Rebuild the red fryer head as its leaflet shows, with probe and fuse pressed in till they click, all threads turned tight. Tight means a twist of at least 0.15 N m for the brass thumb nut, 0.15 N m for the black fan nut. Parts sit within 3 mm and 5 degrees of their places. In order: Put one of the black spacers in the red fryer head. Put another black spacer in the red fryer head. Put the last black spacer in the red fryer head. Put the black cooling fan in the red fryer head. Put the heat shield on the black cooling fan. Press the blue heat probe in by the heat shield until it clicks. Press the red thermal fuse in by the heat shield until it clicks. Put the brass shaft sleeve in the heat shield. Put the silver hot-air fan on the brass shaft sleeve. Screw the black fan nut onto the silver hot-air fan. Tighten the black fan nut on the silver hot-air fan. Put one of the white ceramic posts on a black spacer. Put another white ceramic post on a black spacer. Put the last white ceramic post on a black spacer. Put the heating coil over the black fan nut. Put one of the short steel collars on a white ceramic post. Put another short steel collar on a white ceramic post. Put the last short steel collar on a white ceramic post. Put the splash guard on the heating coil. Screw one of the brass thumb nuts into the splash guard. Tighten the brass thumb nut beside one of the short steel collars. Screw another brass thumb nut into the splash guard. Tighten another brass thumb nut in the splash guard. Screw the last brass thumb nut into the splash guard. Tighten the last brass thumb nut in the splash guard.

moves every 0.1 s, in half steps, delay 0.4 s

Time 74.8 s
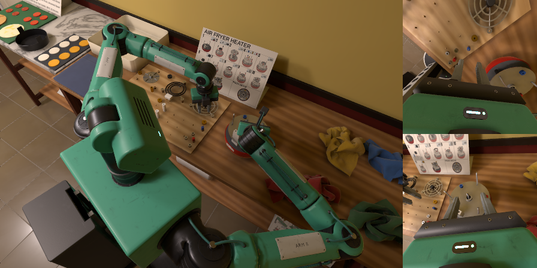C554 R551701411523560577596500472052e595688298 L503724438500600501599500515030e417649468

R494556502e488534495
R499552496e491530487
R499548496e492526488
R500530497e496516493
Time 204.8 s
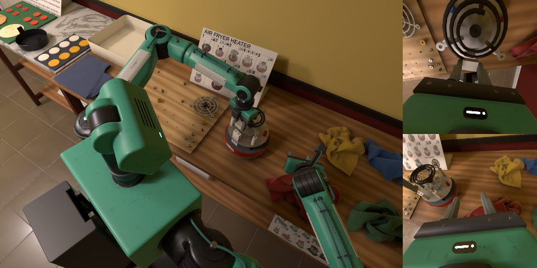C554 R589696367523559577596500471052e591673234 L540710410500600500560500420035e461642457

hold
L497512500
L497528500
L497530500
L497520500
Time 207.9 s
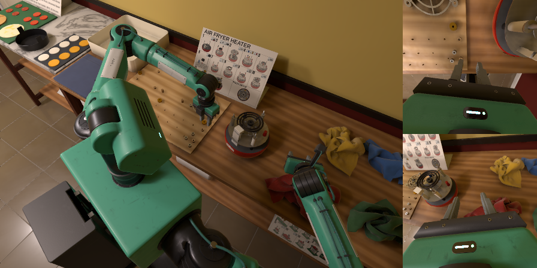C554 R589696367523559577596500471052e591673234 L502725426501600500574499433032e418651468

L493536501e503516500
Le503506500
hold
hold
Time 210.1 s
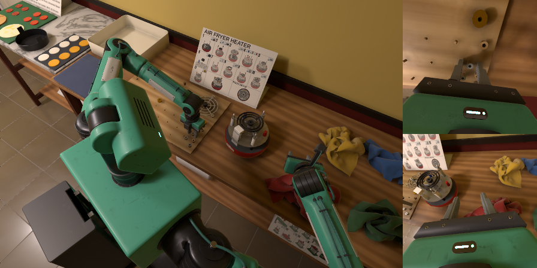C554 R589696367523559577596500471052e591673234 L491753431500600500579500439032e413663469

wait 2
L499472499
L501444499500502500500e496472501
L510418499e500456500
L518404500500504500500
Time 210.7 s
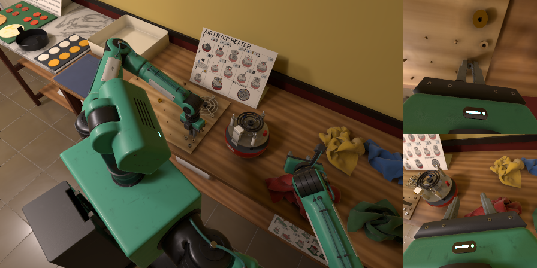C554 R589696367523559577596500471052e591673234 L491753431500600500580500440014e413663469

L534400499
L551402500500504500500
L565410501500504500500
L574416501500504500500e568456493
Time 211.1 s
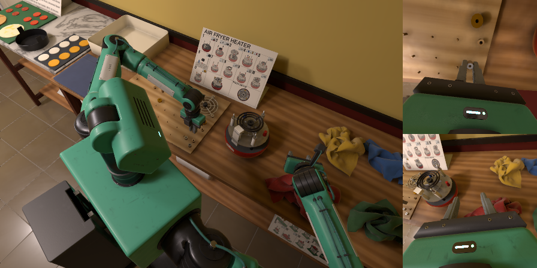C554 R589696367523559577596500471052e591673234 L492741431500600500579499439014e412656469

L582424502500504500500
L589432501500504500500
L593440503500504500500
L596446503500504500500
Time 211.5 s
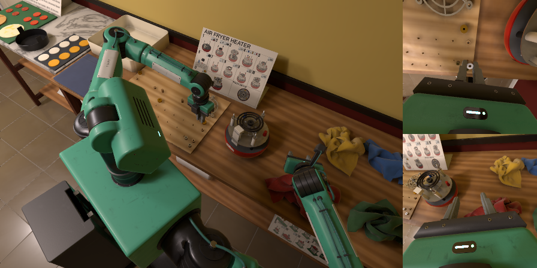C554 R589696367523559577596500471052e591673234 L504721431500600499577499437014e422647468

L599452503501504499500
L602460503501504499500e591480470
L605466503500504497500
L606474502500504497500
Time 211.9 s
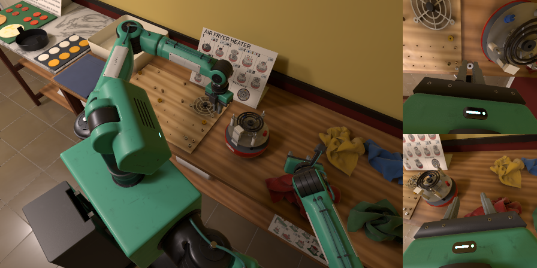C554 R589696367523559577596500471052e591673234 L523707432499600499575500434014e439641465

L606488502500504500500
L603500505
L589522504501504499500
L568542504e563528463
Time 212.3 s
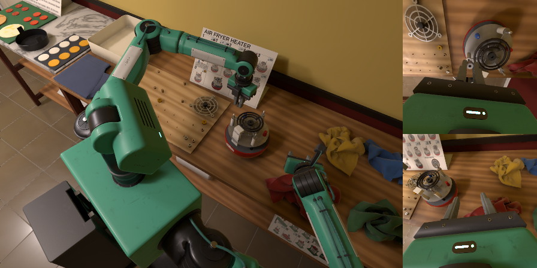C554 R589696367523559577596500471052e591673234 L546699432500600499573499432014e459639457

L535548503
L511542503
L497524503
hold
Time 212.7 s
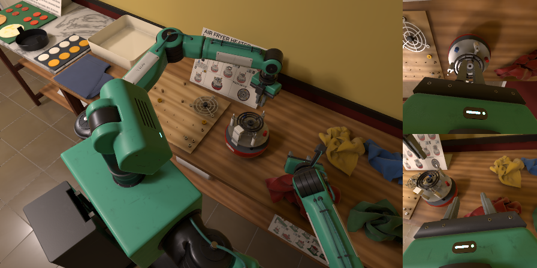C554 R589696367523559577596500471052e591673234 L567701432499600499571500430014e476643448

L496500501
L497500500
hold
hold
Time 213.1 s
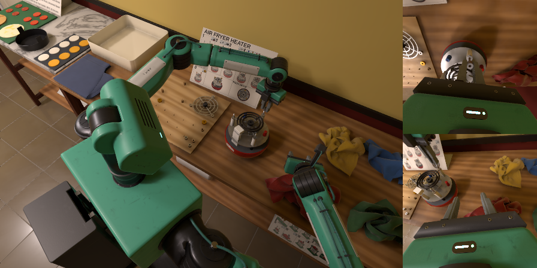C554 R589696367523559577596500471052e591673234 L570709433500600499571500430014e478646447

L494498500
L493498501
hold
hold
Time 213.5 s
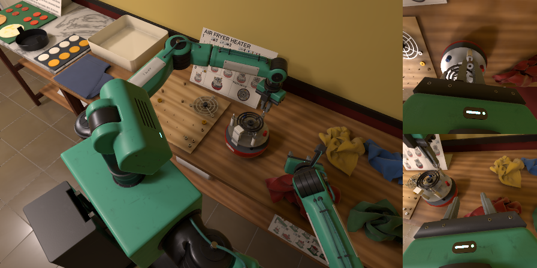C554 R589696367523559577596500471052e591673234 L570709433500600499571500430014e478646447

hold
L497506500
L497514500
hold
L497502500
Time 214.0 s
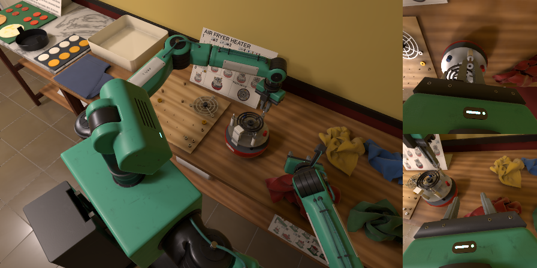C554 R589696367523559577596500471052e591673234 L570709433500600499571500430014e478646448

hold
hold
L497510500
L497522500
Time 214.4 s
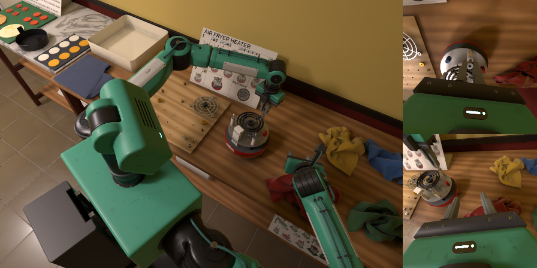C554 R589696367523559577596500471052e591673234 L570711433500600499571500430014e478647448

L497526500
L497520500
hold
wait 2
L497502500500502500514
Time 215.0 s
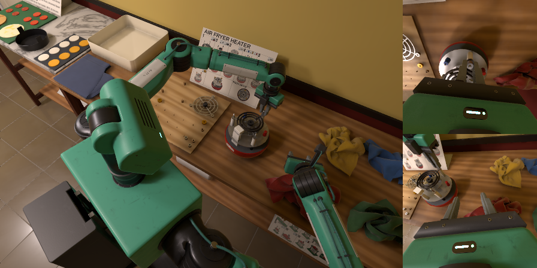C554 R589696367523559577596500471052e591673234 L570715433500600499571500430014e478650448

hold
hold
hold
hold
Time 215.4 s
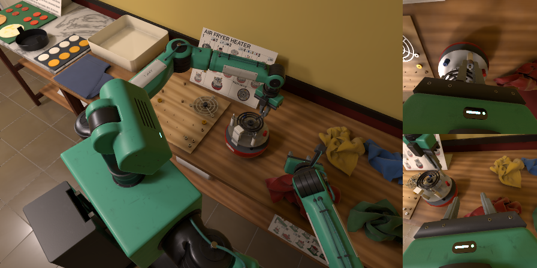C554 R589696367523559577596500471052e591673234 L570716433500600500571500430023e478650448

hold
L496466501e502480496
L492436500
L476424494499504499500
L454438487500510500500
L427460484500514500500
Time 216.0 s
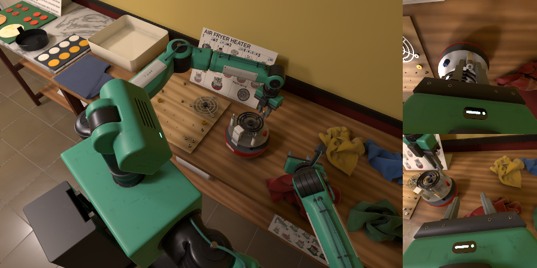C554 R589696367523559577596500471052e591673234 L570716433500600499571500429028e478649448

L408480480500514500500e431480537
L395500478500514500500e423488539
L392510475500514500504e421498538
L394520474499516501500e421506535
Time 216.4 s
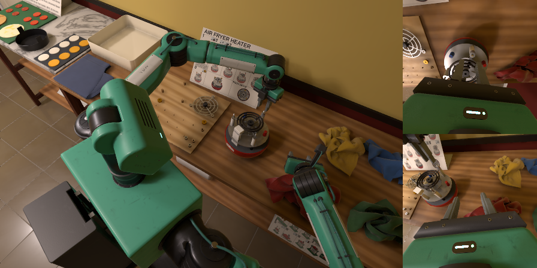C554 R589696367523559577596500471052e591673234 L564702431500600500567500426028e470642452

L395526475499516501500
L397532477499516501500
L398536476499516501500
L401542476500514500500
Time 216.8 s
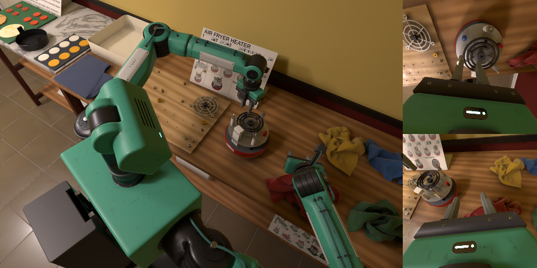C554 R589696367523559577596500471052e591673234 L543702427501600500559500419032e453640460

L402546477500514500500e435518515
L405550477499516501500
L408554478499516501500
L413562481500516500500
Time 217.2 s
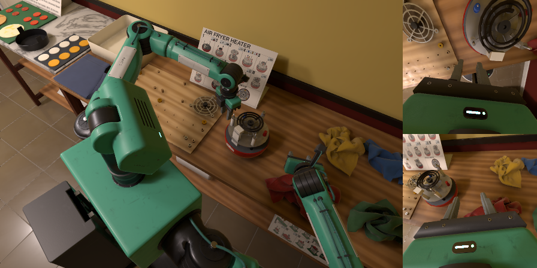C554 R589696367523559577596500471052e591673234 L522709422501600500549499413032e437644466

L419568481500516500500
L429578483501514501500
L443584487501514501500e476538503
L462580491500512500500
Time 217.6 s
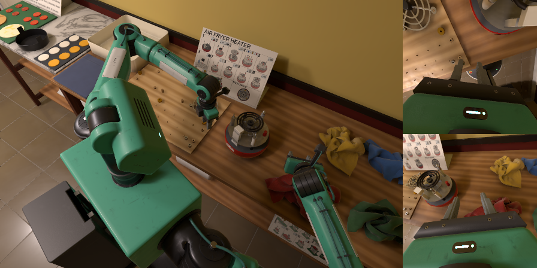C554 R589696367523559577596500471052e591673234 L502721417501600499539499408032e424650468

L481566493500510500500
L492538497
hold
hold
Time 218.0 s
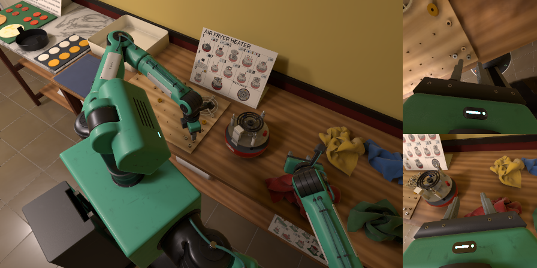C554 R589696367523559577596500471052e591673234 L489738414500600500529500404032e417658469

hold
hold
hold
L500498500
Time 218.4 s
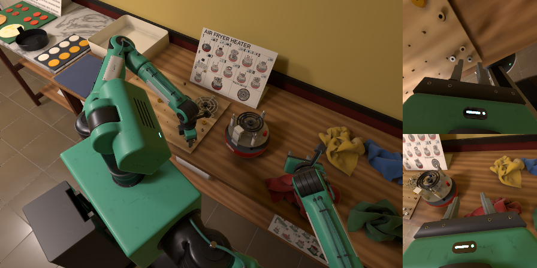C554 R589696367523559577596500471052e591673234 L487744414500600500526500404032e418661469

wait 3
L500520500
L500540500
L497544500
L497534500
L497518500
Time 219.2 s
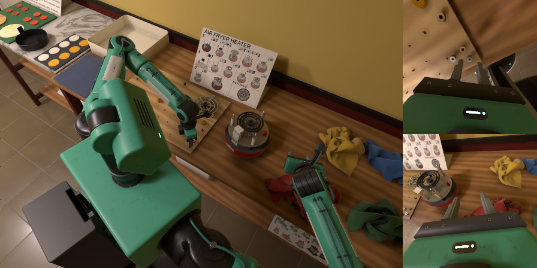C554 R589696367523559577596500471052e591673234 L488746414500600500526500404032e418661469

hold
hold
L499500499500500500468
hold
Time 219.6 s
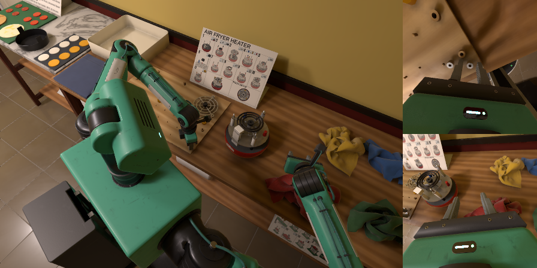C554 R589696367523559577596500471052e591673234 L487753414500600500526500404032e419666469

hold
hold
hold
hold
L499474499e497480503
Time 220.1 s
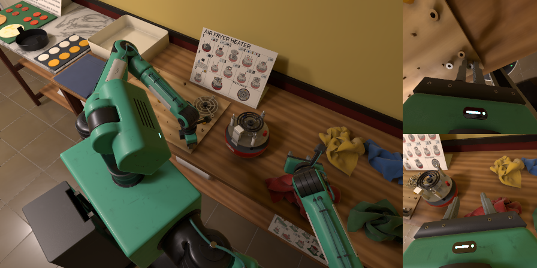C554 R589696367523559577596500471052e591673234 L488753414500600500526500404015e419666469

L501448499500502500500
L514428504500512500500
L529420509500520500500
L547416514500524500500
L558418518500526500500e534452496
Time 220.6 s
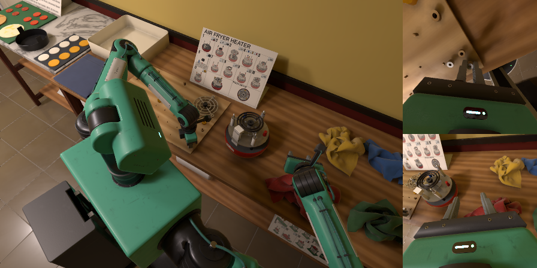C554 R589696367523559577596500471052e591673234 L488748414500600500526500403015e419662469

L565420519500528500500e543454494
L570424521500528500500e543462494
L572428521500528500500e549466491
L572432521500526500500e552468489
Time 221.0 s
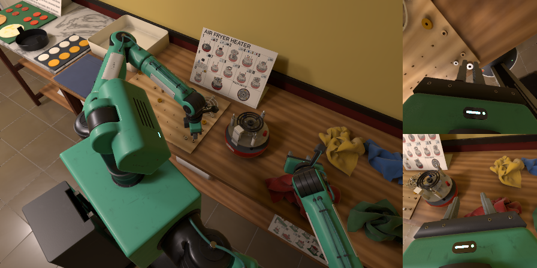C554 R589696367523559577596500471052e591673234 L497732417500600500509500400015e423653468

L577432523500526500500
L578436524500526497500
L579444523500526497500
L577456523501526499500
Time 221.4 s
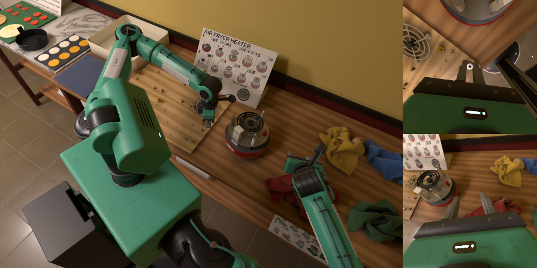C554 R589696367523559577596500471052e591673234 L512716421500600499489499401015e432645467

L565476519500520500500e555492483
L547498517500516500500
L525518510501510499500
L507528502
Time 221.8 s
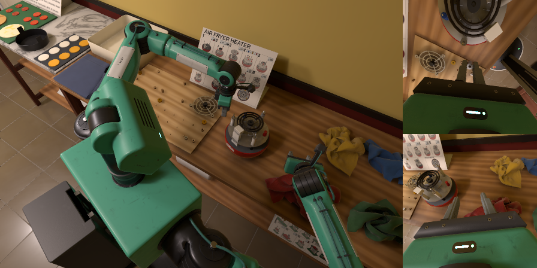C554 R589696367523559577596500471052e591673234 L530705426500600499470499405015e444641463

L497520500
hold
hold
hold
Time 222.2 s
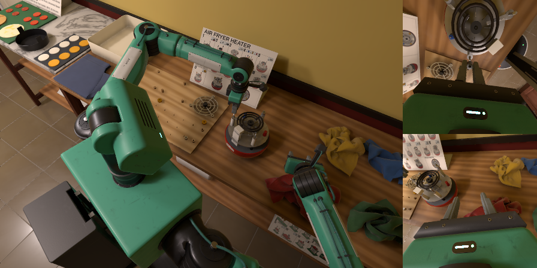C554 R589696367523559577596500471052e591673234 L537707428500600499463499407015e450643462

L497500500500502500500
hold
L497504500500500500500
L499506499
L499510499
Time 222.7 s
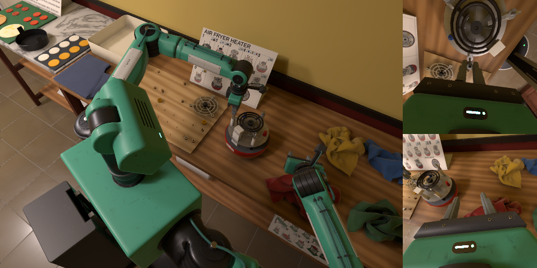C554 R589696367523559577596500471052e591673234 L537708428500600499462499407015e450643462

L499510499
hold
L497504500
hold
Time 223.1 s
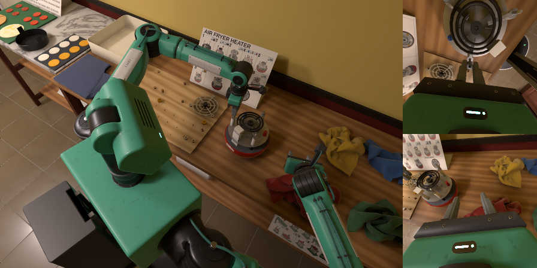C554 R589696367523559577596500471052e591673234 L537710428500600499462499407015e450644462

hold
hold
hold
L497510500
L497522500
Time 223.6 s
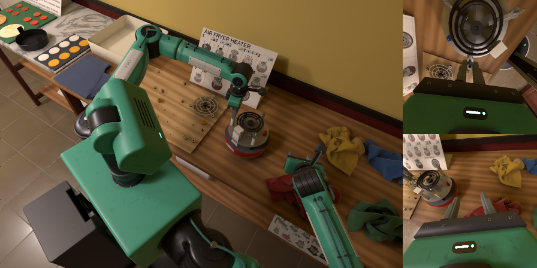C554 R589696367523559577596500471052e591673234 L537711428500600499462499407015e450645462

L497526500
L497518500
L497510500
hold
hold
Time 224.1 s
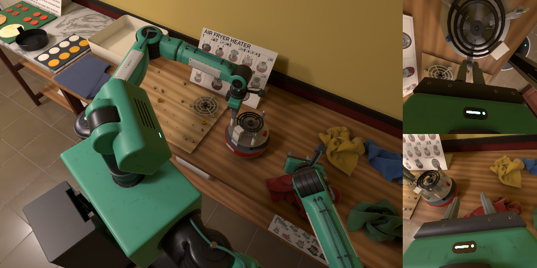C554 R589696367523559577596500471052e591673234 L537715428500600499462499407015e451647462

L497500500501500501513
hold
L499500499500500500500
hold
